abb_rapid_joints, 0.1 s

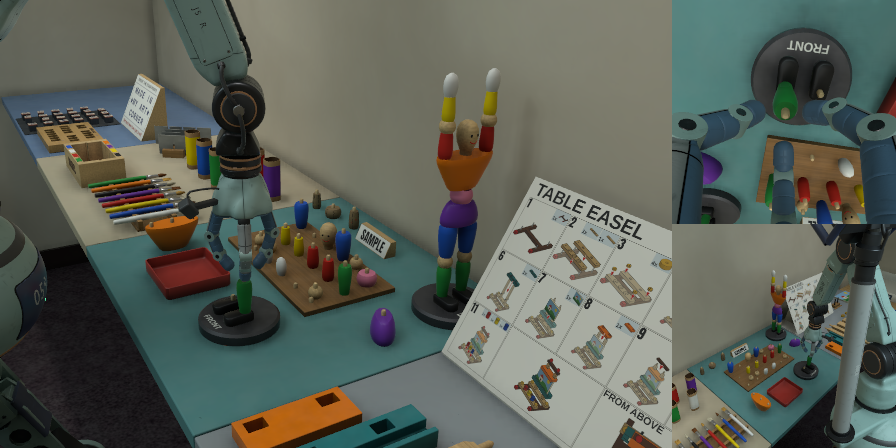R joints 4 28 124 1 21 -93, 379 -26 119, 0 0 -100, 1 100 0, 34, tips 0 -25 147, 21 13 146, -22 12 146. Torso joints 287. Base. Camera 318 -963 593, 20 90 -40, 98 -20 2
MoveAbsJ [3.5,27.6,124.5,0.7,21.1,-93.3], vmax, fine, tool0;
g_MoveTo 34.4;
Set_thumb [0.0,-25.2,146.5];
Set_index [21.5,12.8,146.4];
Set_middle [-22.1,12.3,146.3];
Set_torso [287.2];
Set_base [0.0,0.0,0.0];

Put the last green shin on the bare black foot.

MoveAbsJ [3.4,27.0,124.2,0.6,22.0,-93.2], vmax, fine, tool0;
g_MoveTo 37.0;
Set_thumb [0.0,-29.3,146.6];
Set_index [24.9,14.8,146.4];
Set_middle [-25.2,14.3,146.3];
Set_base [0.0,-0.2,0.0];
